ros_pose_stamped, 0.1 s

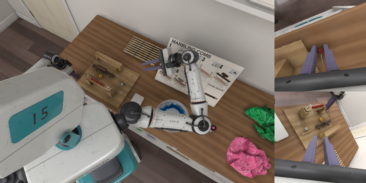R 262 -448 226, 55 55 -63, 82 -23 52, 20. L 552 -78 15, 5 -17 -98, 96 29 0, 21. Base. Camera -125 -171 993, 34 -20 -92, -51 -86 0
right_pose: {position: {x: 0.2623, y: -0.4478, z: 0.2265}, orientation: {x: -0.657, y: -0.618, z: -0.432, w: 0.012}}
right_gripper: {position: 0.0195}
left_pose: {position: {x: 0.5525, y: -0.0775, z: 0.0146}, orientation: {x: 0.593, y: 0.800, z: -0.053, w: 0.071}}
left_gripper: {position: 0.0211}
base: {forward: 0.0000, left: 0.0000, turn_left: 0.000}

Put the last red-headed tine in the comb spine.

right_pose: {position: {x: 0.2623, y: -0.4478, z: 0.2265}, orientation: {x: -0.656, y: -0.618, z: -0.432, w: 0.012}}
left_pose: {position: {x: 0.5519, y: -0.0784, z: 0.0146}, orientation: {x: 0.593, y: 0.800, z: -0.053, w: 0.072}}
left_gripper: {position: 0.0171}
